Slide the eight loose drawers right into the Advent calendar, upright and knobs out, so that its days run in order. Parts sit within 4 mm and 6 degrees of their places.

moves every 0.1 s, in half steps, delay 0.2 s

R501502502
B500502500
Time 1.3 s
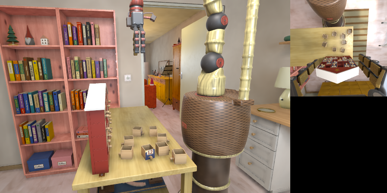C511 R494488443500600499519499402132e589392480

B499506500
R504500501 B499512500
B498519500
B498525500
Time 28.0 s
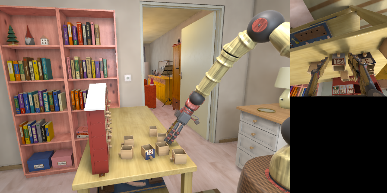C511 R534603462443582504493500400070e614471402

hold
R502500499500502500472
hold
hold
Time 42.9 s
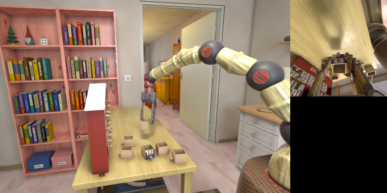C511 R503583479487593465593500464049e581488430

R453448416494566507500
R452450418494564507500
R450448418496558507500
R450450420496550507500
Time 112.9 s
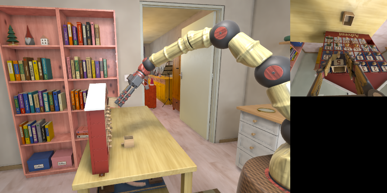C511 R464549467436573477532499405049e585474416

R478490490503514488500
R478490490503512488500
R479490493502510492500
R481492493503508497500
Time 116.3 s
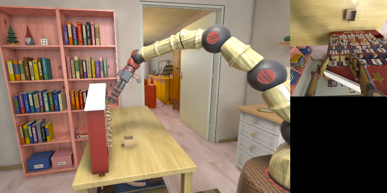C511 R454545471443582489519500402070e577478416

R548512497492514498500
R558524491483528496500
R548528489471544493500
R534530488465554491500e507486496
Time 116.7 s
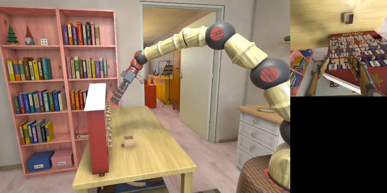C511 R461547471443582489512495401070e581475414

R521526489462558489500
R519524488462558489500
R519524490463558491500
R519522488463560491500
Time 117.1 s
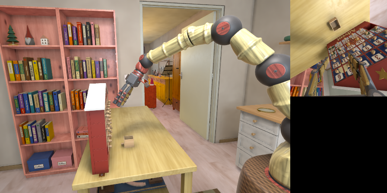C511 R467552469445583490472470409070e585470412

R519522488463560491500
R517522488463560491500
R517522488463560491500
R515522489463560491500
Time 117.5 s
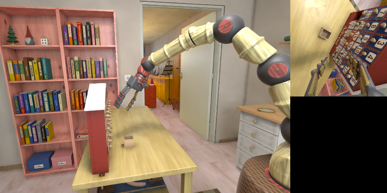C511 R470557467446584491435452441070e586469411

R517524490465560491500
R517524488465560491500
R515522487465560491500
R515522487465560491500
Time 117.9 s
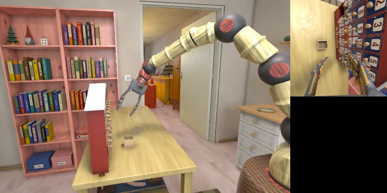C511 R473562465448585492416447490070e587468410

R517524488465560491500
R517524488467562492500
R515522489467562492500
R515522489467562492500
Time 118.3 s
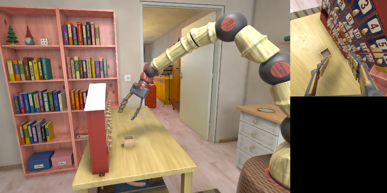C511 R476568463450586492419457541070e587468409

R517524490467562492500
R517526488467562492500
R517528488468562494500
R520534486468560494500
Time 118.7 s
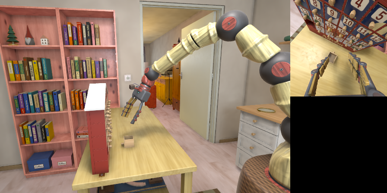C511 R479573461452587493447477581070e588467408

R520542484475548494500
R521548482483532496500
R514544485492516498500
R509534490
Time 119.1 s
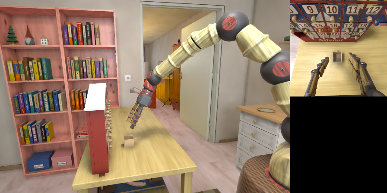C511 R483580458453588493482498598070e588467408

R501518496
R500510498
hold
hold
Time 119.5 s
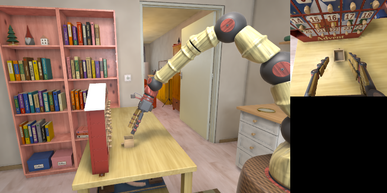C511 R484587457454588493486500599070e586469408

hold
R500506498e498512500
R496514499
R490528498500498500500
R486532499502496500500
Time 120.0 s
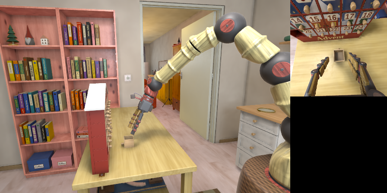C511 R484587457454588493486500599070e586470408

R486542497
R488542497500498502500
R491536496
R494528499
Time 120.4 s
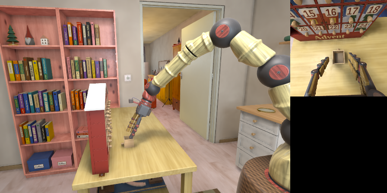C511 R481594457454589493484500599070e582474410

R497520497
R499512498
hold
hold
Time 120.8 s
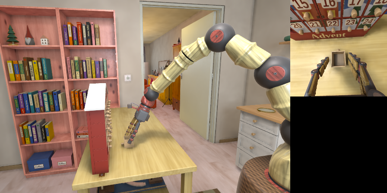C511 R479601456454588492484500599070e579477412

R502500499
hold
R502502499500500500472
hold
R502500499
hold
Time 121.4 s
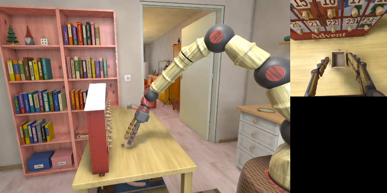C511 R478601456453588492484500599070e578478412

hold
hold
hold
hold
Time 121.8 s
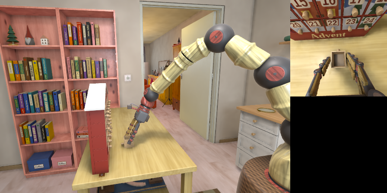C511 R478601456454588492484500599056e578478412

hold
hold
R502498499
R502486499
R506470499502496500500
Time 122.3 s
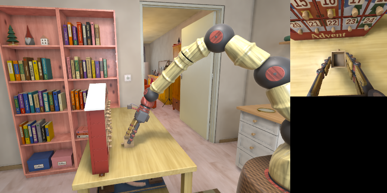C511 R478601456454588492484500599049e578478412

R519452498500480500500
R534446496500462500500
R540454497500444500500
R542468498499434498500
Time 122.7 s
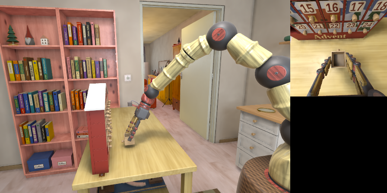C511 R480595456454588490478499598049e581475411

R538478497499428498500
R536484496498426500500
R536486496498426500500
R535486498498428500500
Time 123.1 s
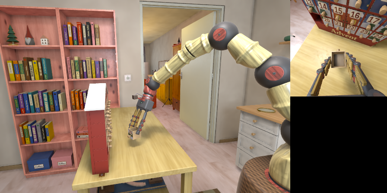C511 R488587456463588471437499578049e583476416

R536488496498428500500
R538490497500426500500
R537488499500426498500
R535488498500426498500
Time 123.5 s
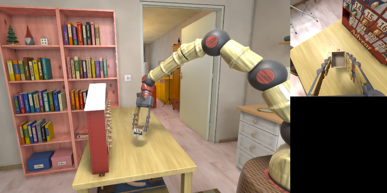C511 R495584455483588456406499535049e579481422

R535490498499426498500
R535490498498426500500
R536490496500426500500
R538488497500426500500
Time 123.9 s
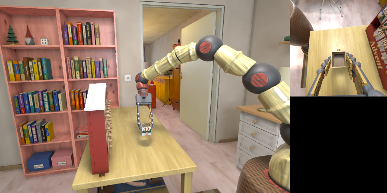C511 R503582455508588454402500482049e573486423

R536488496500426498500
R534490494500428498500
R524498487500428498500
R513504481500426500500
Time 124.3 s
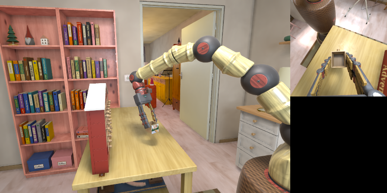C511 R510579455531588465425499434049e570487420

R495512478500426500500
R482514481500426500500
R477516484500428498500
R474516488500428500500
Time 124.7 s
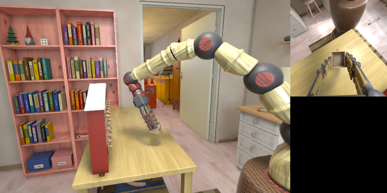C511 R513580452544588485470499405049e567484411

R474514488500428502500
R476514488500428502500
R474516488500428500500
R474518488500428500500
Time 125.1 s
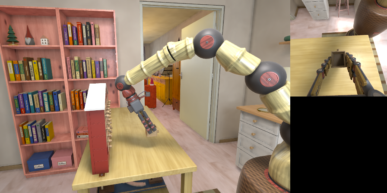C511 R507583449546588510523499403049e564483402

R473522485500428500500
R471524485500430502500
R469532484500434502500
R471538485500442502500
